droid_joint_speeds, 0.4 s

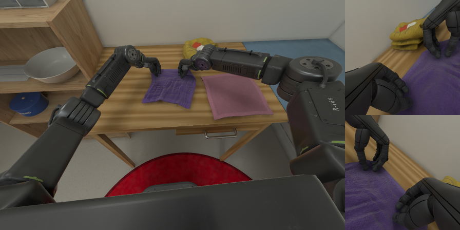R joints 83 34 -100 79 67 -34 45, 656 -106 798, 4 22 -98, 96 27 10, 6, tips 13 30 104, 17 49 105, 3 48 105, -11 49 102, -24 50 92. L joints 61 10 -48 52 65 -54 -6, 684 15 795, -4 -27 -96, -83 54 -12, 8, tips 14 -30 104, 17 -50 105, 3 -51 105, -10 -51 102, -23 -53 92. Torso joints 604. Base. Head -6 57. Camera 123 -8 1264, 54 -5 -84, -10 -100 0

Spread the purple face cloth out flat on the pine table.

[0.00, -0.01, 0.00, -0.01, 0.01, 0.00, -0.01, 0.92, 0.000, 0.000, 0.000, 0.000, 0.000, 0.000, 0.000, 0.000, 0.000, 0.000, 0.000, 0.000, 0.000, 0.000, 0.000, -0.03, 0.07, 0.03, 0.03, 0.04, -0.02, -0.07, 0.85, -0.003, 0.006, 0.003, 0.000, 0.000, 0.000, 0.000, 0.000, 0.000, 0.000, 0.000, 0.000, 0.000, 0.000, 0.000, 0.000, 0.000, 0.000, 0.000, 0.00, 0.00]
